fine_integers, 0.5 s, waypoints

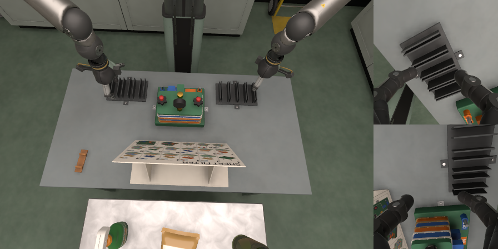R 437 -262 190, -1 0 -100, -100 0 1, 59, tips 0 -39 145, 23 99 133, 0 38 146, -23 102 129. L 361 342 155, 0 0 -100, 85 -53 0, 49, tips 0 35 145, 23 -102 129, 0 -33 146, -23 -100 131. Base. Camera 869 26 906, -37 1 -93, -3 100 3
43714,-26246,19030,22151,-22203,-166,5916,0,-3933,14487,2303,9875,13256,0,3754,14648,-2303,10246,12899,36135,34225,15456,27403,15293,-8,4948,0,3464,14473,2303,-10235,12933,0,-3254,14633,-2303,-10006,13148,0,0,0

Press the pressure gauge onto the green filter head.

36481,-33612,15466,22218,-22250,-36,5975,0,-3936,14484,2303,10340,12805,0,3755,14636,-2303,10207,12941,36089,34157,15471,27408,15290,-13,4989,0,3495,14474,2303,-10227,12942,0,-3268,14628,-2303,-10266,12895,-8,-12,5
